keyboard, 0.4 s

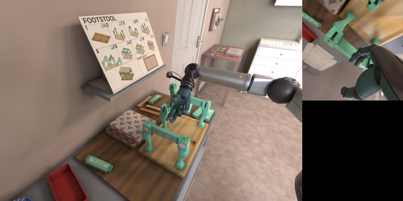R 87 385 495, -47 0 -88, -2 100 1, 59, tips 15 10 125, 24 84 125, 6 84 125, -10 40 66, -22 39 59. Base. Camera 659, 1 55 84, 100 -1 0

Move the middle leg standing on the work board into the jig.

> d1 r3 x1 index -1 0 0
